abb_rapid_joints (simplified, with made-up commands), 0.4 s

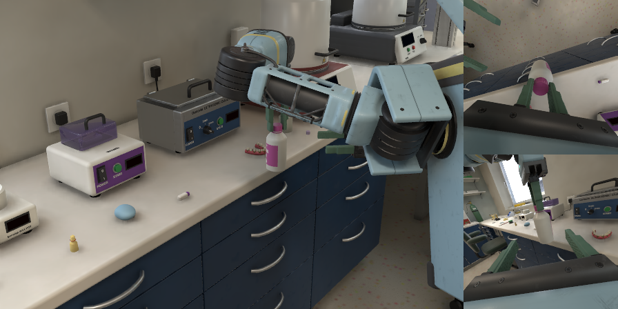R joints 71 -5 -66 68 -57 27 -81, 481 271 972, 3 100 1, 100 -3 0, 95. L joints -38 117 60 98 103 -85 -135, 489 406 1023, 0 -1 -100, -25 97 -1, 28. Torso joints 442. Camera -894 658 1561, 91 -8 -41, -10 -100 -1
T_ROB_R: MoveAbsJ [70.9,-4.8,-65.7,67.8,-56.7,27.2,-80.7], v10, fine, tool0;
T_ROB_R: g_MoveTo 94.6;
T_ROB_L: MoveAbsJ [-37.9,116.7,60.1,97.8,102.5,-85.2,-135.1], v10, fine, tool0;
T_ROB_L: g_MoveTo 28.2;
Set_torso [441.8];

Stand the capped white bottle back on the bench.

T_ROB_R: MoveAbsJ [71.0,-4.6,-65.7,68.0,-56.7,27.3,-80.6], v10, fine, tool0;
T_ROB_L: MoveAbsJ [-38.1,113.2,59.2,83.3,101.2,-87.8,-144.4], v300, fine, tool0;
T_ROB_L: g_MoveTo 22.2;
